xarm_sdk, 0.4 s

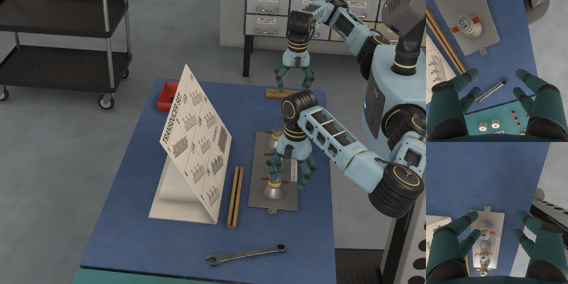R 322 -220 166, 1 1 -100, -100 0 -1, 61, tips 18 -38 131, 19 38 131, -19 38 131, -19 -38 131. L 371 260 169, 1 -1 -100, -88 47 -1, 60, tips 18 38 131, 19 -38 131, -19 -38 131, -19 38 131. Base. Camera 565 1517 1164, 1 -82 -58, -100 -2 2
right.set_servo_cartesian([321.9, -219.6, 165.9, -179.5, 0.6, -89.9])
right.set_gripper_position(461)
right.move_thumb(18.3, -38.4, 130.9)
right.move_index(18.6, 38.5, 130.7)
right.move_middle(-18.6, 37.7, 131.0)
right.move_ring(-18.6, -37.9, 131.1)
left.set_servo_cartesian([370.6, 260.1, 169.1, -179.3, -0.3, -118.1])
left.set_gripper_position(458)
left.move_thumb(18.4, 38.2, 131.3)
left.move_index(18.6, -38.3, 130.9)
left.move_middle(-18.6, -38.0, 131.3)
left.move_ring(-18.6, 37.5, 131.2)
base.move(0.0, 0.0, 0.0)

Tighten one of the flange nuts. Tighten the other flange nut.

right.set_servo_cartesian([315.3, -235.8, 171.5, -180.1, 0.1, -89.9])
right.set_gripper_position(458)
right.move_thumb(18.3, -38.2, 130.9)
right.move_index(18.6, 38.2, 130.7)
right.move_middle(-18.6, 38.0, 131.0)
right.move_ring(-18.6, -38.5, 130.9)
left.set_servo_cartesian([370.0, 263.4, 170.7, -179.7, 0.0, -117.7])
left.set_gripper_position(453)
left.move_thumb(18.4, 38.0, 131.2)
left.move_index(18.6, -37.6, 130.9)
left.move_middle(-18.6, -38.0, 131.0)
left.move_ring(-18.6, 37.8, 130.9)
